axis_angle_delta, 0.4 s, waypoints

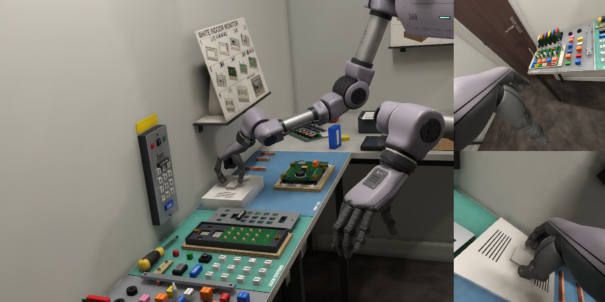R 547 -409 67, 0 0 -100, 72 -70 0, 45, tips 15 17 124, 23 77 126, 5 77 125, -11 40 66, -27 37 60. L 593 424 223, 0 0 -100, -100 0 0, 96, tips 15 12 123, 26 -105 124, 5 -106 125, -16 -106 122, -40 -102 103. Base. Camera 1113 1197 706, -31 -90 -30, -93 36 -11

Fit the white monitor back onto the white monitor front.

right position: 0.0 0.1 -1.6; gripper: 4.5; thumb: 0.0 -0.1 0.0; index: 0.0 0.0 0.0; middle: 0.0 0.0 -0.1; ring: 0.0 0.0 -0.1; little: 0.0 0.0 0.1
left position: 0.0 0.0 0.0
base: 0.0 0.0 0.0
